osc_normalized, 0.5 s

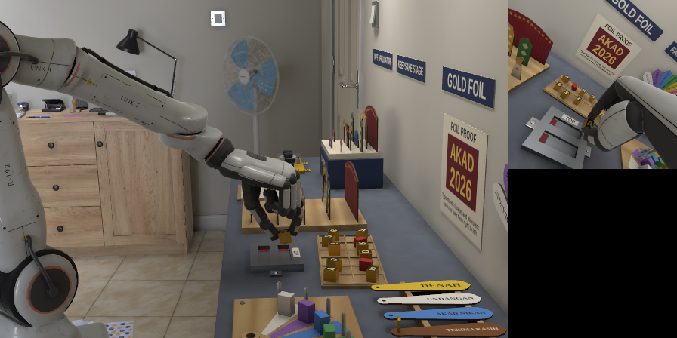R 542 124 881, 21 -4 -98, 91 -35 21, 6, tips 21 47 176, 22 86 178, 10 64 89, -14 60 80, -31 60 72. Base. Camera 86 -990 1298, 33 92 -23, 94 -34 -3

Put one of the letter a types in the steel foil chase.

[0.000, -0.001, -0.043, -0.008, 0.010, 0.000, 1.00, 0.000, 0.000, 0.000, 0.000, 0.000, 0.000, 0.000, 0.000, 0.000, 0.000, 0.000, 0.000, 0.000, 0.000, 0.000, 0.000, 0.000, 0.000]
